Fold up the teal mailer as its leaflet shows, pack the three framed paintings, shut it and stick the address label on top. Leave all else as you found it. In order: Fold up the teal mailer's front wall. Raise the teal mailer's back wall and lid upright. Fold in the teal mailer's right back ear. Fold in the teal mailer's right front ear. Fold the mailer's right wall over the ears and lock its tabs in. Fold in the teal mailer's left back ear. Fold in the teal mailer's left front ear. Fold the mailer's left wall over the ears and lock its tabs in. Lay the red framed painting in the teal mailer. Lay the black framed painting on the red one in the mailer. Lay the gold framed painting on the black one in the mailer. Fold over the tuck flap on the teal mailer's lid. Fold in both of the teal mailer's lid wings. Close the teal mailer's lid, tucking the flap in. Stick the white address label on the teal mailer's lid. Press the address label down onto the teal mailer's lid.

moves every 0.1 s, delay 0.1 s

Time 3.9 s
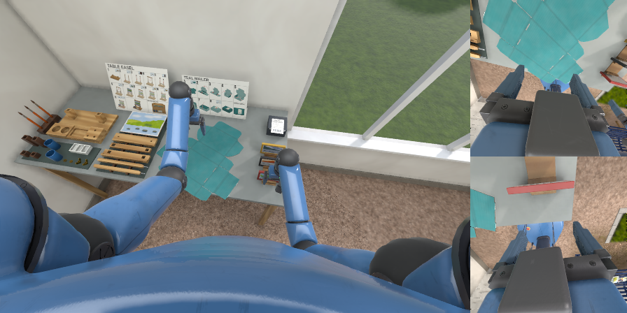C560 R549699331500600500600500492094e554652252 L453668383500600500600500492094e450633306

hold
R494499498498500500500 L506504486503507500500
R484498496495500500500 L515510466508517501500
R477497494493500501500 L520513452509523501500
R476497493493500501500 L521513447506524501500
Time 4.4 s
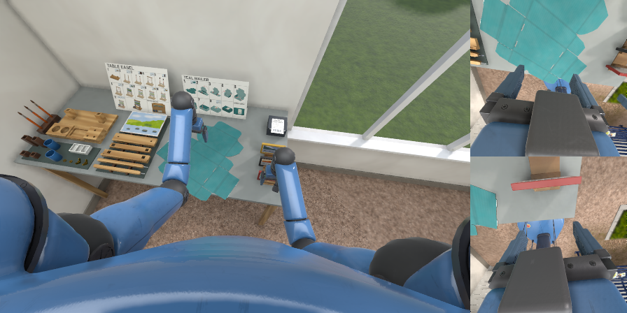C560 R544699330500600495600500492094e554651253 L457671373500600508597502475094e451639297

R477497493493500501500 L521514446503524502500
R477497495493500501500 L521515447501525503500
R476498496495500501500 L521516447499525503500
R476498497498500502500 L521516447497525502500
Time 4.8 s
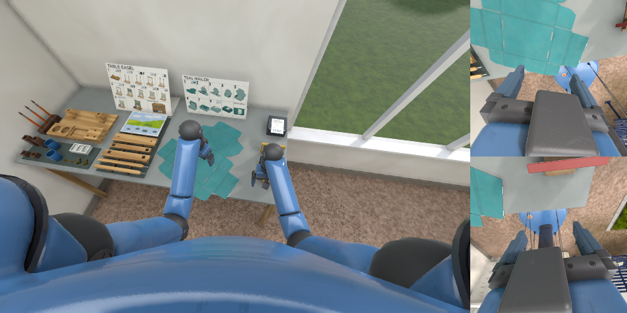C560 R534698328499599485600500492094e552651259 L466677350500599512581507442094e452649273

R477498496499501503500 L521515446496525502500
R476497495499501503500 L521514445496524503500
R477497495498501503500 L521514445496524503500
R478498496498501504500 L521515446496525502500
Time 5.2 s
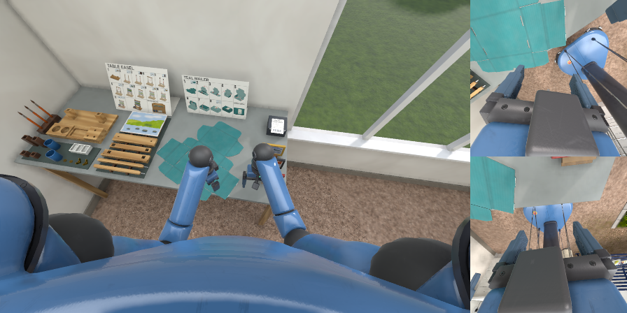C560 R522697326494598482599504491094e549650261 L476684323499600507550506413094e447652249

R479498497498501504500 L521515447498525501500
R480498497498501503500 L521515448499524500500
R482498497498500503500 L519514452500522500500
R484498497498500503500 L516512458500520500500
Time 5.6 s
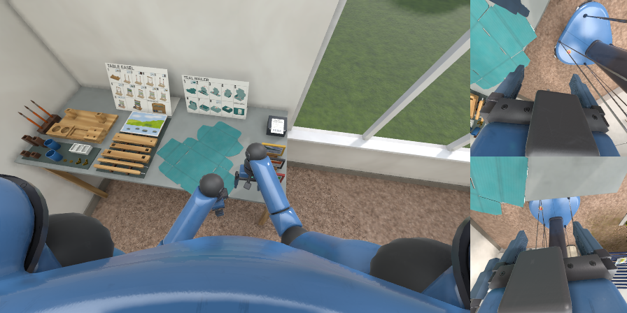C560 R513696324489597479599509490094e547650262 L485691300499600506516506401094e435650236

R484498497497501502500 L515510463500517500500
R485499498497501502500 L514509467500515500500
R490499499 L510506477499511500500
R496499499 L504503490499505500500
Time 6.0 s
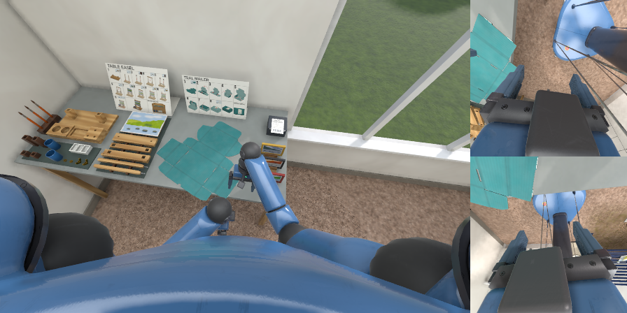C560 R507696323487596476599511488094e546649264 L490694286500600506493506400094e427648236

hold
hold
hold
hold
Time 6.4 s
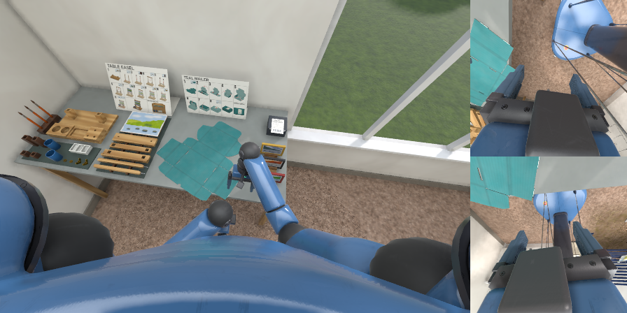C560 R507695323486596476599511488094e546649264 L490695286500600506492506400094e426648235

hold
B501505497
B504512492
L499500500 B507521487
B510528482
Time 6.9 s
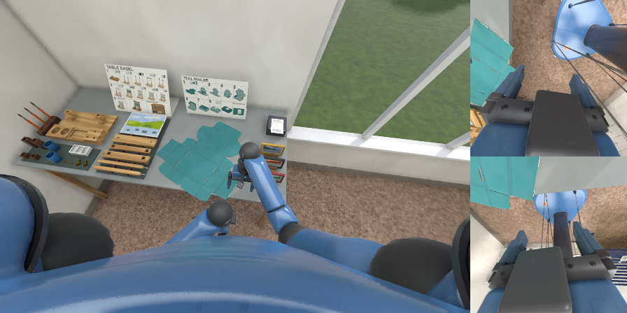C560 R506695324486596476599511488094e544649265 L489695286500600506492506400094e425648236

R496501502 B512535477
B514542473
B516548469
B519552466
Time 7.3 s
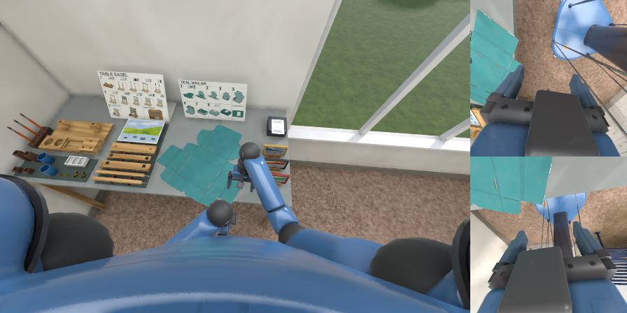C560 R507696323486596476599511488094e543649265 L490695286500600506492506400094e423648238

B520556463
B521560461
B522563459
B523565458
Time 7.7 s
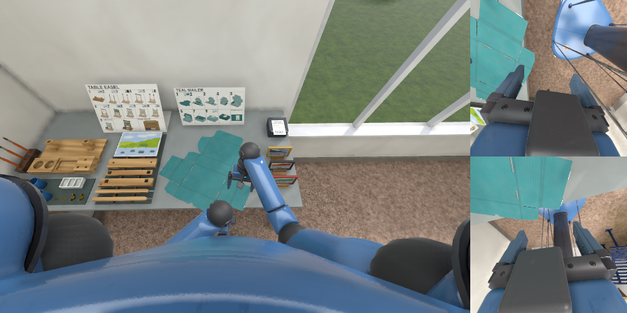C560 R507696323486596476599511488094e542649265 L490695286500600506492506400094e422648239

B523565458
B523564458
B523562459
B522560460
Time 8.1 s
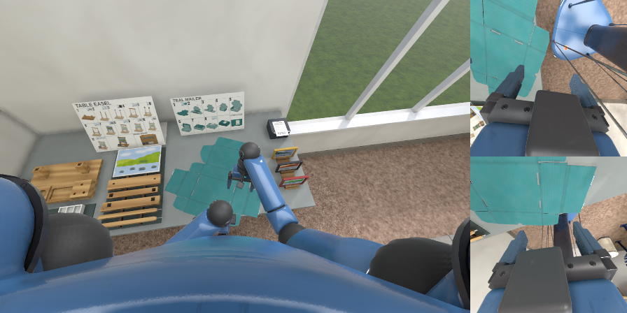C560 R507696323487596476599511488094e547649264 L491695286500600506492506400094e427648236

B520557463
B518553466
B516547469
B514541473
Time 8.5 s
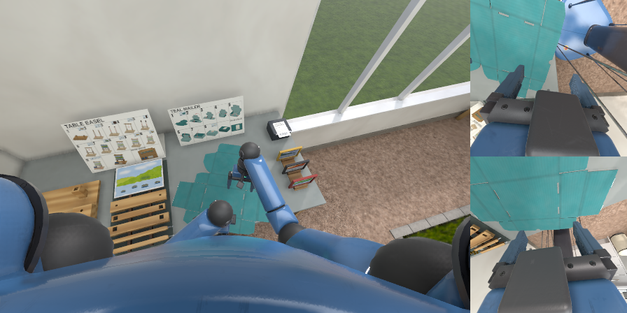C560 R507696323487596476599511488094e546649264 L490695285500600506492506400094e427648235

B512535478
B509528482
B506520487
B504512492
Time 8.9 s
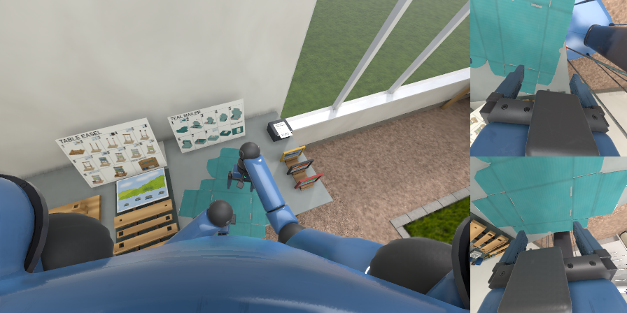C560 R507696323487596476599511488094e547649264 L491695285500600506492506400094e427648235

hold
hold
hold
R501502499 L501502499
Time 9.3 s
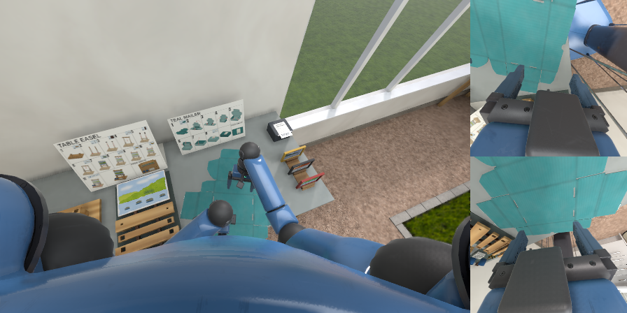C560 R507696323486596476599511488094e546649264 L490695286500600506492506400094e426648235

R499509500e500509500 L499509500e500509500
R498518501e500518500 L498518501e500518500
R499523501e500522500 L499523501e500522500
R500525500e500521500 L500525500e500521500
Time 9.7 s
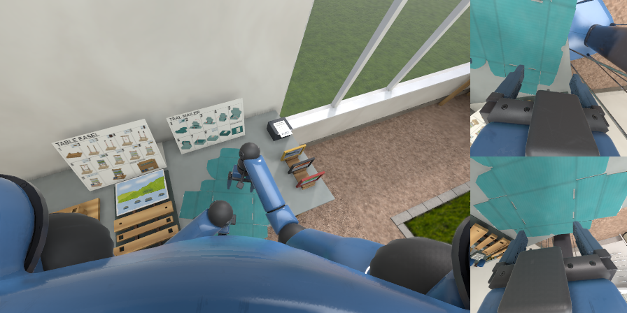C560 R507696323486596476599511488094e546650264 L490695286500600506492506400094e426649235

R501523500e500521500 L501523500e500520500
R501520500e500520500 L501520499e500520500
R500515500e500520500 L501515499e500520500
R500508500e500515500 L500508500e501516500
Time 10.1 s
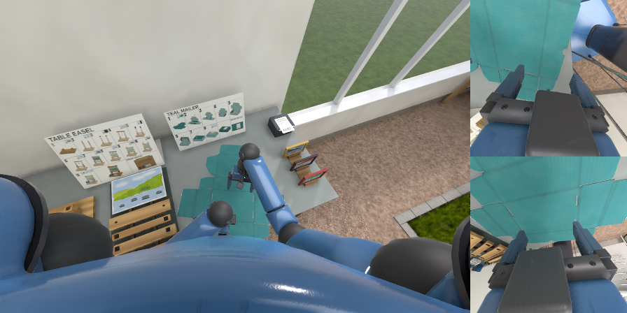C560 R507697323486596476599511488094e546649264 L490696286500600506492506400094e426648235

hold
hold
hold
hold
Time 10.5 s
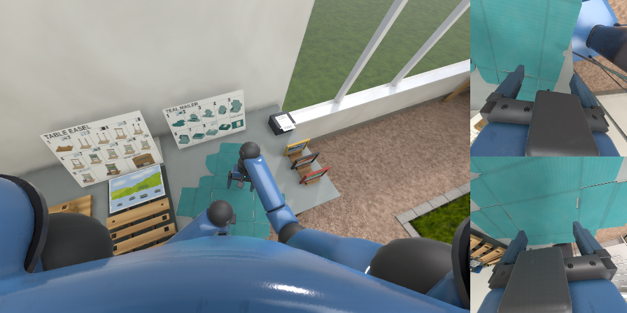C560 R507695323486596476599511488094e546649264 L490695286500600506492506400094e427648235

R499519496491498496500 L498521499
R498537493482496492500 L496541498
R498539495485496493500 L495544498
R499534498492498496500 L496539499500500499500
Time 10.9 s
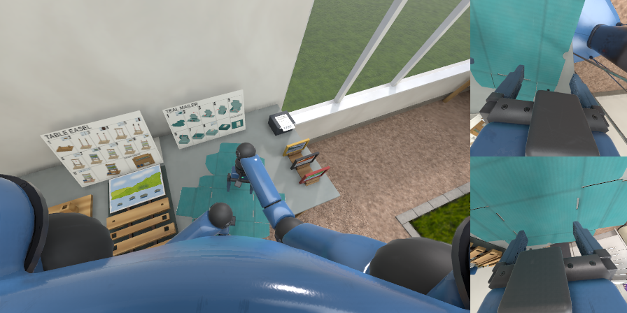C560 R506706322494592460600502491094e541646273 L489706285500600506492506400094e425648235

R500529499 L499532500
R500524499 L501525499
R500518499 L501514499
R500513499
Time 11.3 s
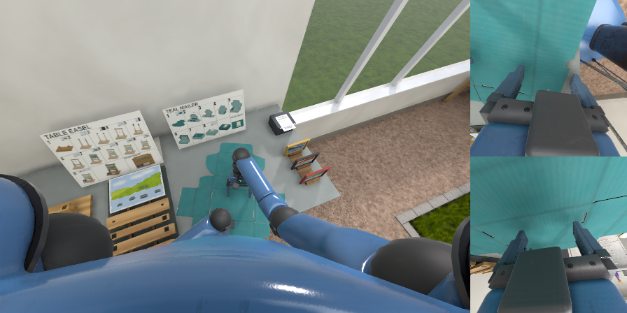C560 R506717321497590456600500492094e540644276 L489718285500600506492506400094e425648234

R500508500
R500508500500500500500
hold
hold
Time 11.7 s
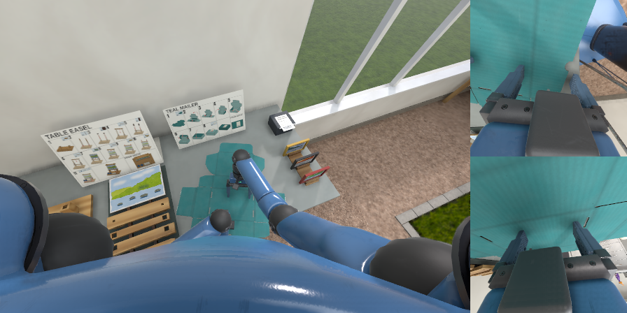C559 R506719322497590456600500492093e539644279 L489720286501600506492506400094e425648235

hold
hold
L500500502
L499500503
L499500503
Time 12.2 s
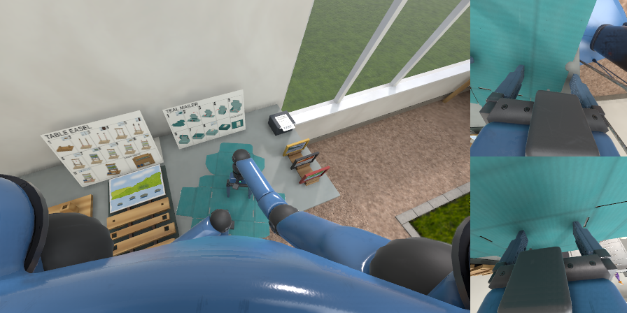C559 R506719322497590456600500492093e539644279 L489719286501600506492506400094e425648235

hold
hold
R500514500 L500502503
R500518500 L500503505
R500519500 L500503507
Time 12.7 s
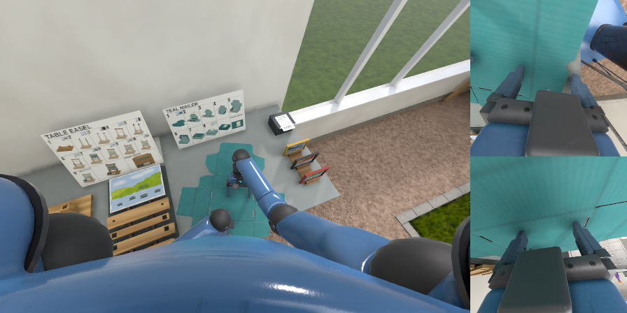C559 R506719322496589455600500492093e539644279 L489720286501600506492506400094e426648235

L500502510
L500502511
L500503510
L500502511
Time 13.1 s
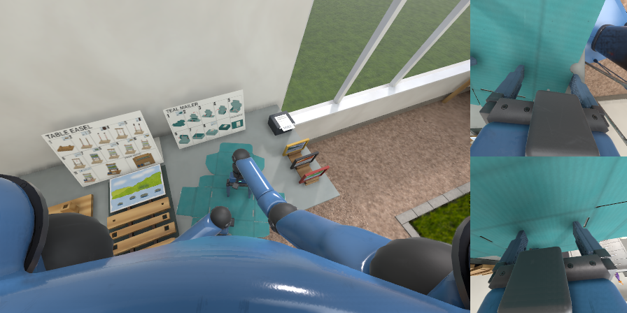C559 R506719323496589455600500492093e539643281 L489721289500600505492505400094e428649237

L500502513
R500519499 L501501513
L501500512
L502497511
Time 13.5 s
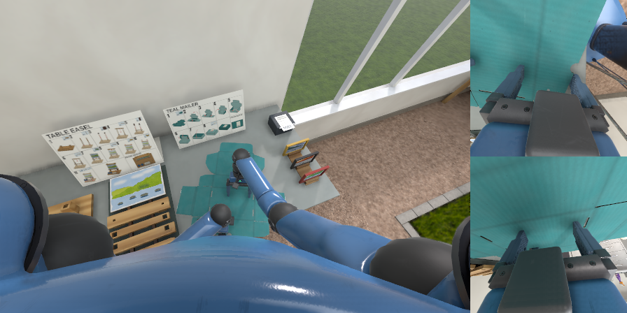C559 R506719324496590456600500491093e539643281 L488721290500600504492504400094e429649237

R500502504499500500500 L500501504499500500500
hold
hold
hold
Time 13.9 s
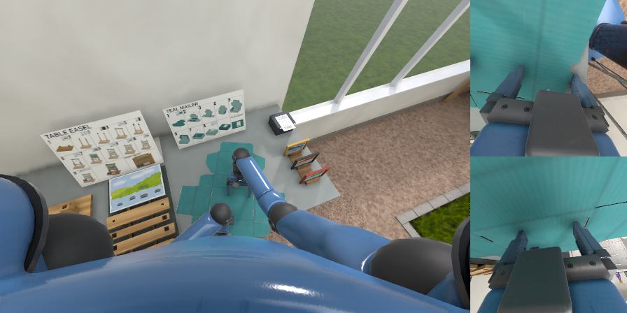C560 R506719323496589455600500491094e539643279 L488721288500600502492502400094e429649235

L500501500
hold
R500504498 L500499499501500500500
R500506498 L500497497502500500500
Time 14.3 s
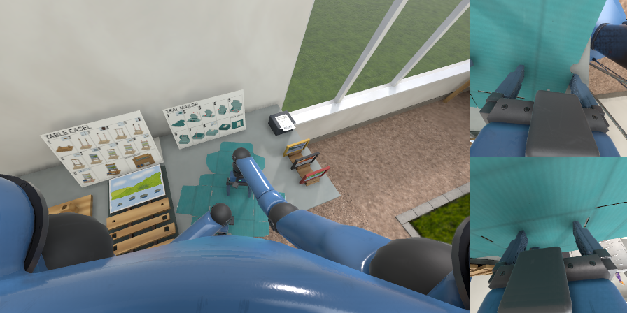C560 R506719323496590456600500491093e539643279 L488721289500600503492503400094e429649235

R500508498 L500496496502501500500
R501510498 L500496497502501499500
L500498499
R501510498
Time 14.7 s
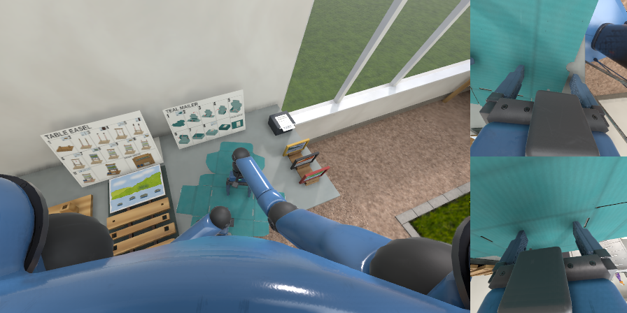C559 R506719324496590456600500491093e539643281 L488719288501600506491506401094e426648235

hold
hold
hold
hold
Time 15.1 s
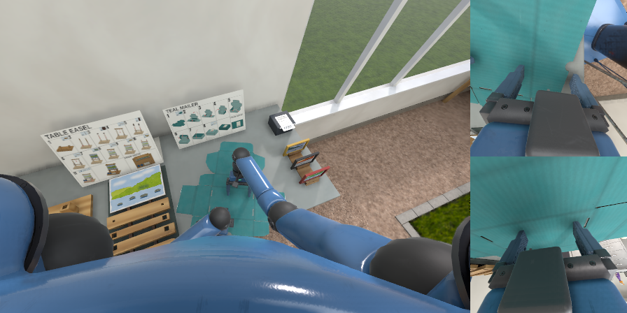C559 R506719324496590456600500491093e539643281 L488719288501600506491507401094e426648235

L500500501
L500501500
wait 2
L500500502
hold
R501511498 L500501503
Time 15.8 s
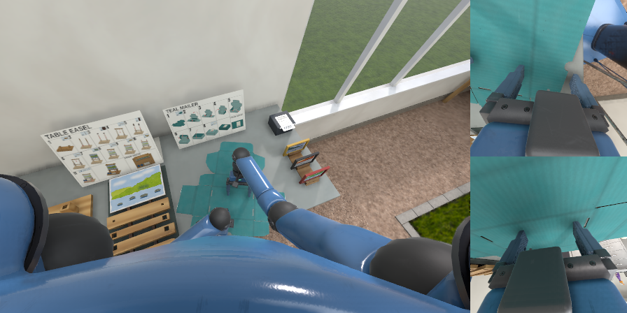C559 R506719324496590456600500491093e539643281 L488719287501600506491506401094e426648235

R501512498 L500503506
L500503508
L500502509
L501502509
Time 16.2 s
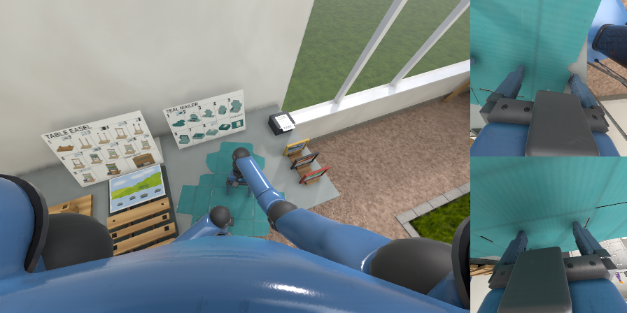C559 R506719324496590456600500491093e539643281 L488720290501600506491506401094e428648235

L501503508
L501502510501500500500
L501502512
L502502513
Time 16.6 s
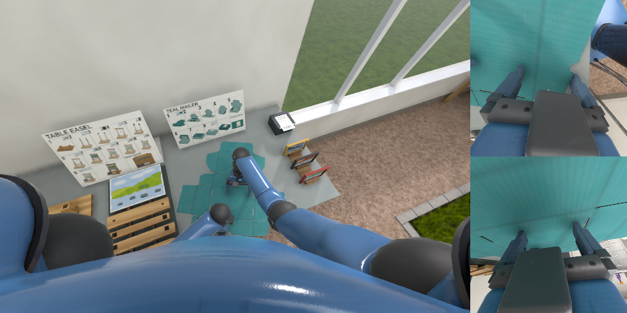C559 R506719325496590456600500491093e539643282 L488721291500600504491505401094e429649237

L502501512
L503500511
R501513495
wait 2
L503496510
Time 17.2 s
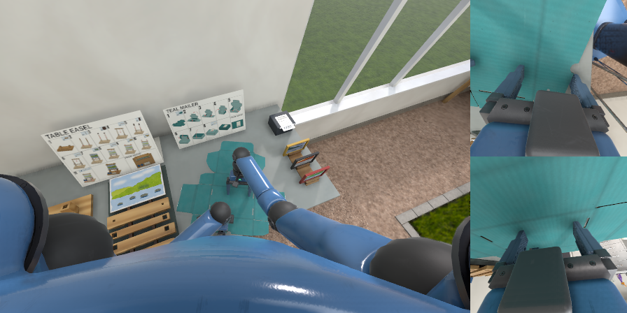C559 R506719325496590457600500491094e539643282 L488721291500600504491504401094e430649237

L503493510504499499500
L503489510506499499500
L503485511508500499500
L503482513510500499500
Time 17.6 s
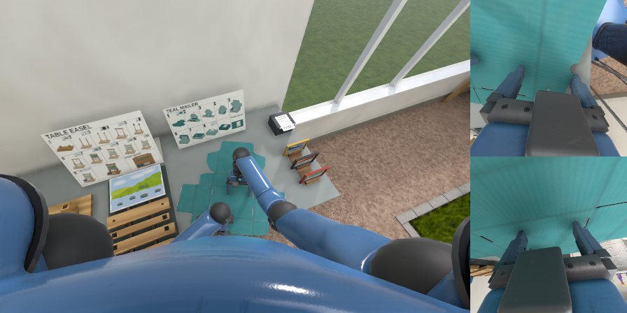C559 R506719325496590457600500490094e539643281 L488718291500600506491506401094e429649236

L503481514512499498500
L504481517513499498500
L504481519514500498500
L504481521516500498500
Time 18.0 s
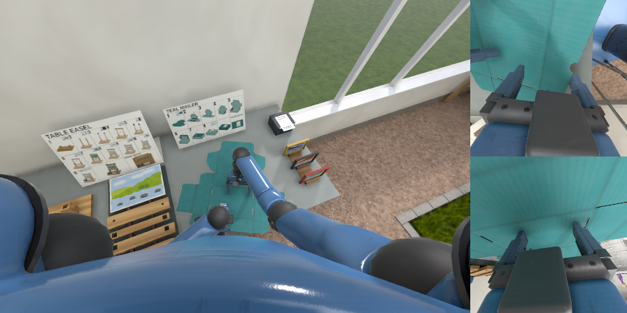C559 R506719326496590457600500490094e539643282 L488711294501598519490519402094e424647235

L503484523516500498500
L503487524516500498500
L503490525516499498500
L503494525516499498500
